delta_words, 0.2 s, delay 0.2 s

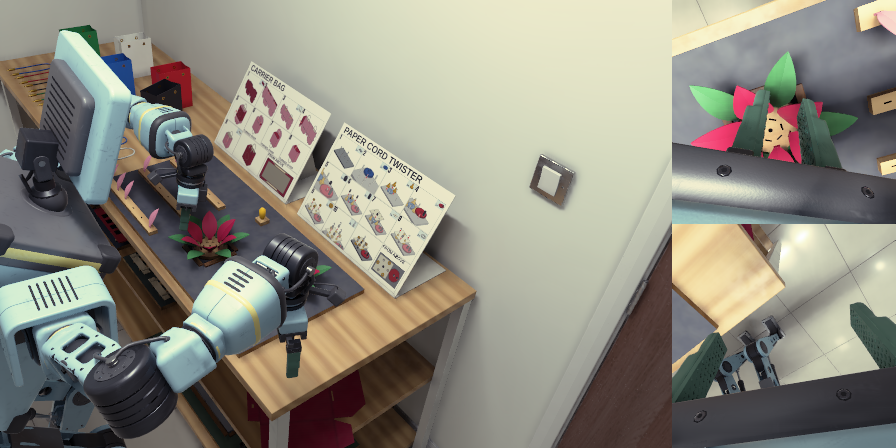R -19 854 739, 0 100 0, 25 0 -97, 110. L -305 955 1214, -16 99 -4, -14 2 99, 26. Base. Camera 1062, 5 61 79, 100 -9 0

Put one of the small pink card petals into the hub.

R right 0 L left 36 away 29 tipaway 3 cw 51 tipleft 5
